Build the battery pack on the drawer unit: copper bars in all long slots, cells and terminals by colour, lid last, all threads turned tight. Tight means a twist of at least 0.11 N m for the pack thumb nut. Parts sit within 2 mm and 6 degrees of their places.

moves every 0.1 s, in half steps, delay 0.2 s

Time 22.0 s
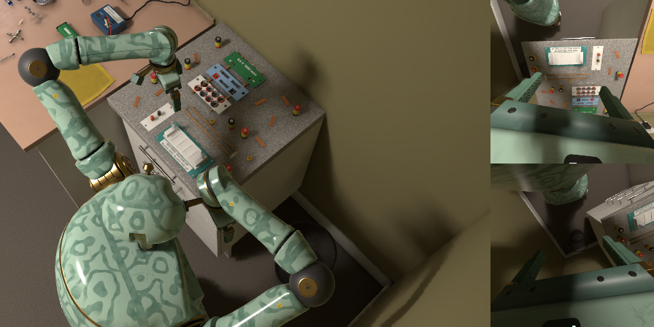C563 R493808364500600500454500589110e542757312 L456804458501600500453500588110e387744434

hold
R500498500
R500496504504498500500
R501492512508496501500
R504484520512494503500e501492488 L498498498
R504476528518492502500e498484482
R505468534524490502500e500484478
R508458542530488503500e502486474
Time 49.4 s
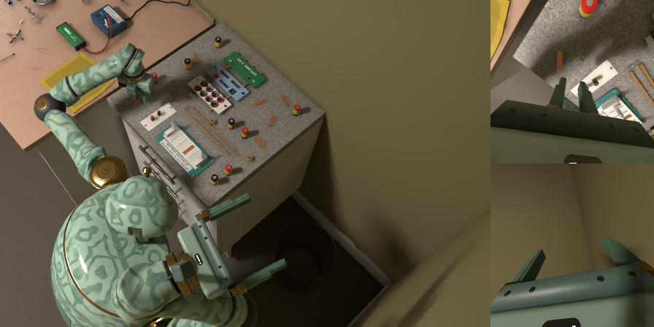C563 R515693317589489545545503411110e503760297 L422865494501600499597499475024e362830461

L489530511502496500500
L497516504
hold
hold
L500518500500500502497
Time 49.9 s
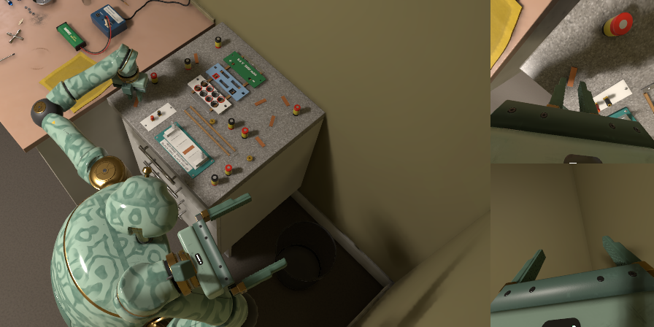C563 R515693317589489545545503411110e503760297 L417873499500600499598499482024e360833458

L499534504
L499532504
L500522500502500500500
L500510498
hold
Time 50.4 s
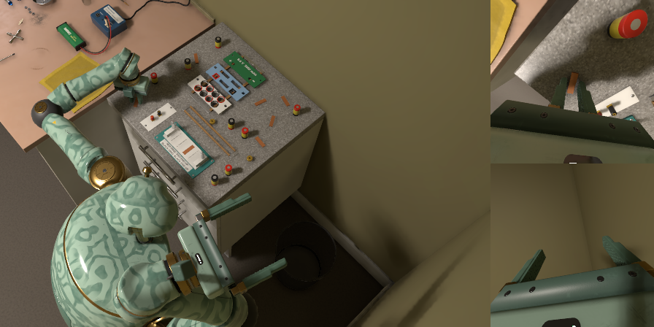C563 R515693317589489545545503411110e503760297 L417878500499600499598500482021e360834458

hold
L500498500
L500494500500498500495
hold
L498496500
hold
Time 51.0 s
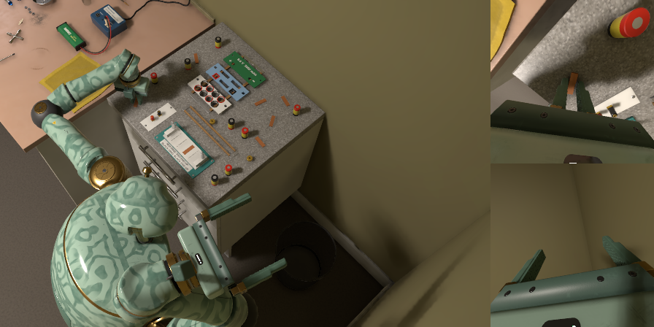C563 R515693317589489545545503411110e503760297 L417879500500600500598500483016e359835457

L500498500500500500492
hold
L502496498
L509482491500504500500
L520464479500510500497e507496507
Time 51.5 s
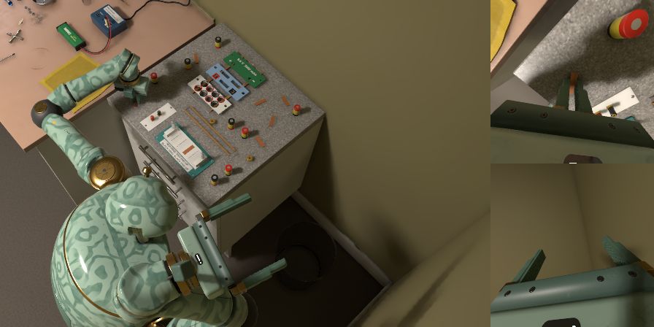C563 R515693317589489545545503411110e503760297 L417878500500600500598500483011e360834458

L539446461500518500504e516490516
L557436442500524500500e523484523
L568440431498528500500e534482532
L573450424498532500500e545488539
L577458424498532500500
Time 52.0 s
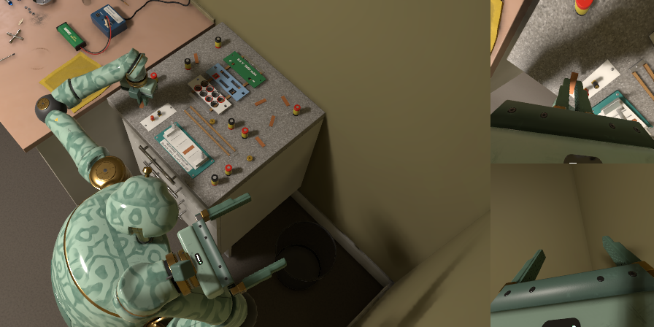C563 R515693317589489545545504411110e503760297 L427866490500600501595501468011e363832461

L577462424498532500500
L577476422498532500500
L577492422498532498500
L573512426498532498500
L564530435498528498500
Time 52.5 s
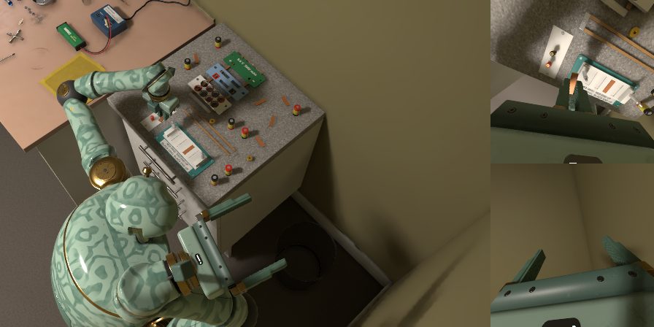C563 R515693317589489545545503411110e503760297 L447857470499600501581501442011e378828472

L546556452500520498500
L528576468500512498500
L514566484498506498500
L505542495
L500520500
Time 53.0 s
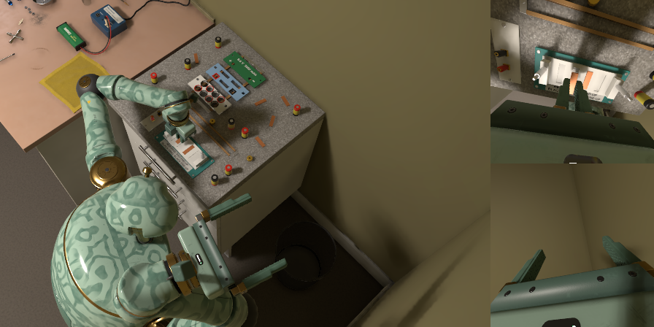C563 R515693317589489545545503411110e503760297 L460870457499600501569501427011e392828478

hold
hold
hold
L500502500512500502500
L500506500523502505500
L500506500519502504500
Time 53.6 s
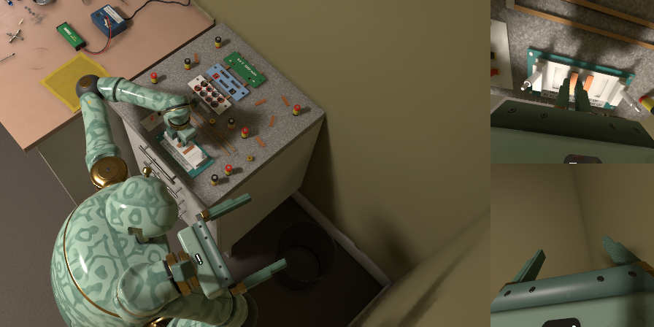C563 R515693317589489545545503411110e503760297 L460874457500600500569500427011e391829478

L498504498
L498502496
L497502494498500500500
L498502496492500499500
L498504498486500498500
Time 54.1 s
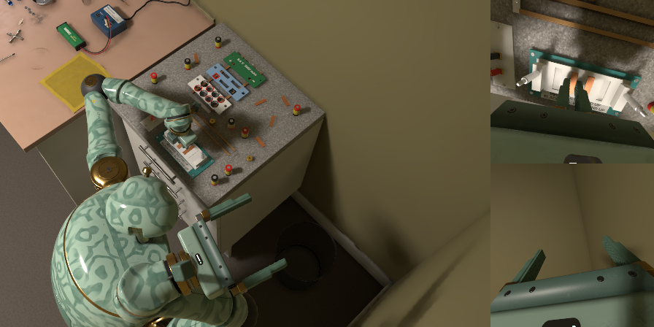C563 R515693317589489545545503411110e503760297 L460875457498599512568510427011e395829479

L498504498486500498500
L498504500488500498500
L498504500492500499500
hold
hold
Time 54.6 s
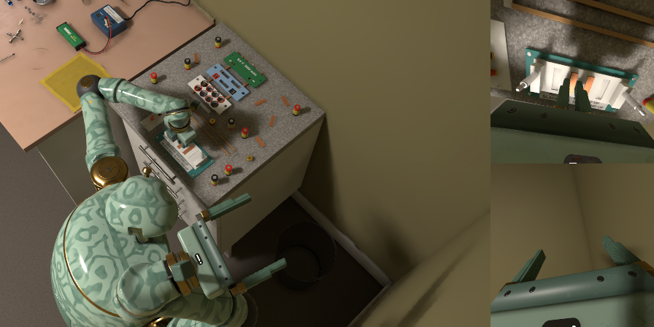C563 R515693317589489545545503411110e503760297 L460876457500600501568501427011e391829478

hold
L500500500
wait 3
L498500500500500500510
L498500500500500500505
hold
hold
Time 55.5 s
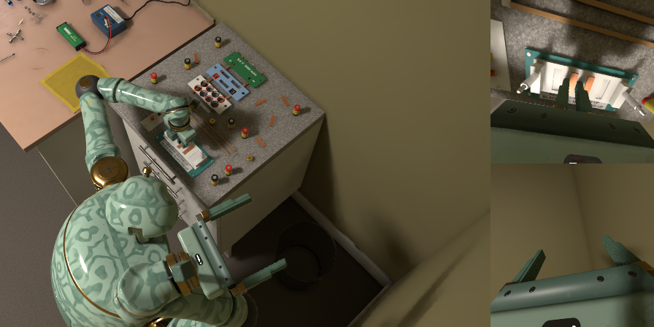C563 R515693317589489545545504411110e503760297 L460876457500600500568500427020e391829477

L500494498
L500478498
L506470499500496500500
L520474501500488500500
L543482503500472500508
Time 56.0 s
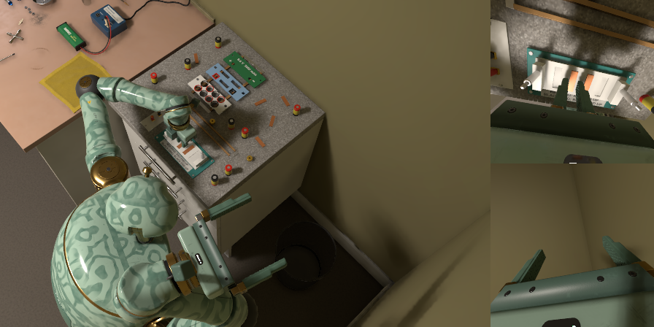C563 R515693317589489545545503411110e503760297 L460873457500600500568500427016e391829478

L575486506500452500500
L602486509500436500500
L618486509500424500500
L626486510502418500500
L629486512502416500500
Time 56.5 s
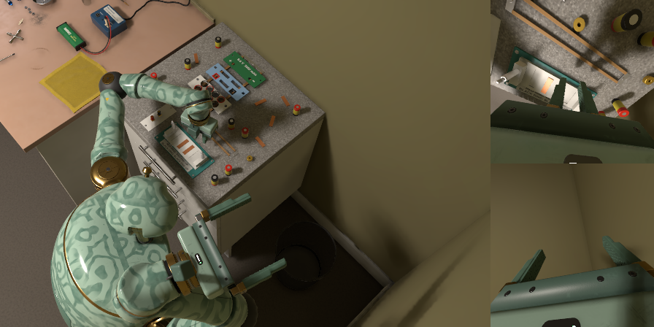C563 R515693317589489545545503411110e503760297 L478868458499600499592501460024e409829481

L629488512502416498500
L628492510502418498500
L620502511502424498500
L598516510504436498500
L569526507504454498500
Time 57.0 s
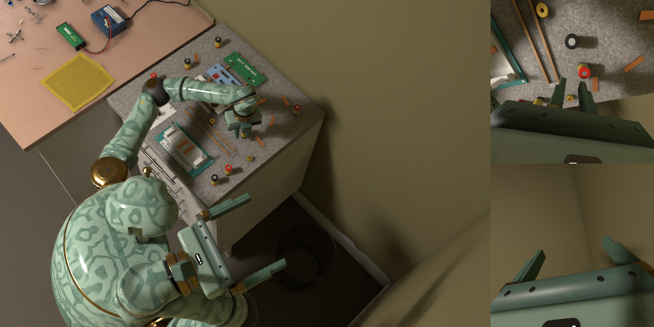C563 R515693317589489545545503411110e503760297 L513866461498600499594502535024e442829477

L539530503502474498500
L514528502
L502514502
L500504502502500498500
hold
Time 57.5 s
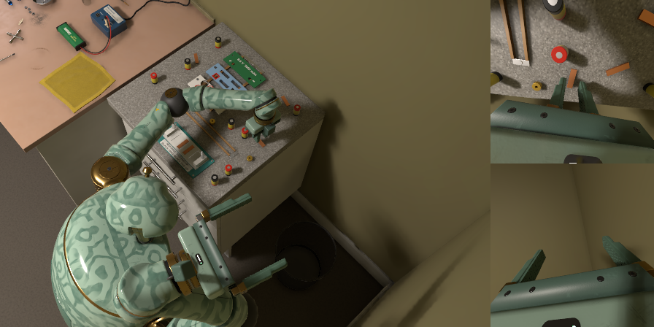C563 R515693317589489545545503411110e503760297 L526873462499600500580501560024e456833470

hold
L500518498500502500497
L499534494
L499534494
L498522498500500498500
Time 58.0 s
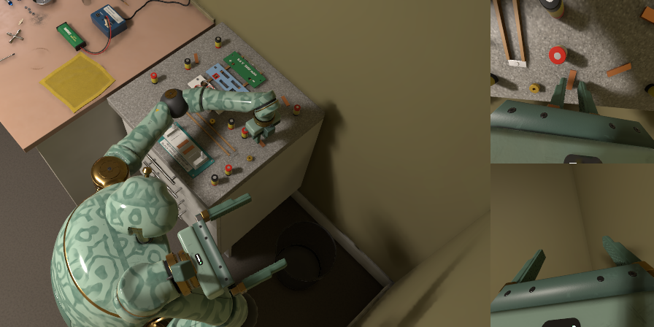C563 R515693317589489545545503411110e503760297 L526876462499600500580500560021e456834470

R498498498 L498512500
hold
hold
hold
L498500502
